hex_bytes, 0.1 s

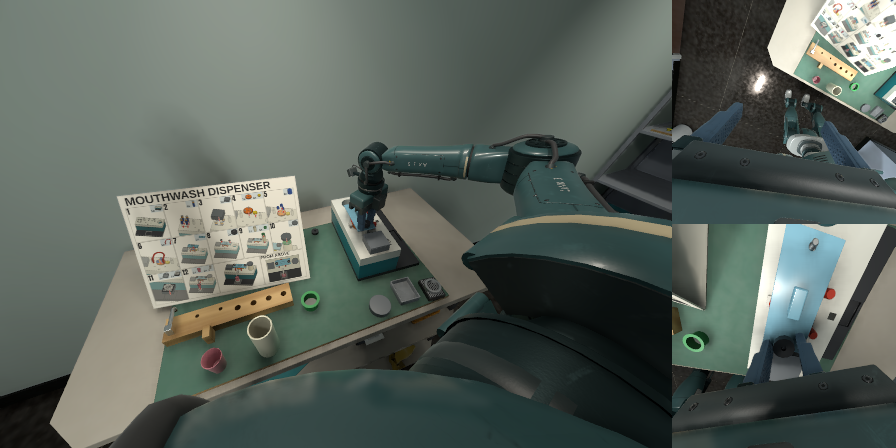R 90 450 505, 0 100 0, 71 0 70, 33. L -436 -1 54, 0 100 0, 82 0 57, 110. Base. Head -35 42. Camera 619, 0 67 74, 100 0 0

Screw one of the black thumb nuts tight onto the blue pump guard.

800800800800800800B35800800800800800800000800800800800800
